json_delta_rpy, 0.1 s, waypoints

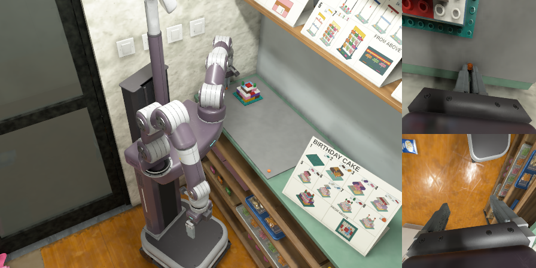R 325 -253 966, 0 0 -100, 0 100 0, 94. L -171 650 848, 0 0 -100, -42 -91 0, 10. Base. Camera 821 -866 2231, -44 56 -70, 80 60 -2

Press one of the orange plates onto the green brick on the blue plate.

{"right": {"position": {"x": -0.2, "y": 0.0, "z": 0.1}, "rotation": {"roll": 0.1, "pitch": 0.0, "yaw": 0.0}}, "left": {"position": {"x": -0.9, "y": 0.0, "z": -2.1}, "rotation": {"roll": 0.1, "pitch": 0.0, "yaw": 0.0}}, "base": {"forward": -0.1, "left": 0.0, "turn_left": 0.0}}
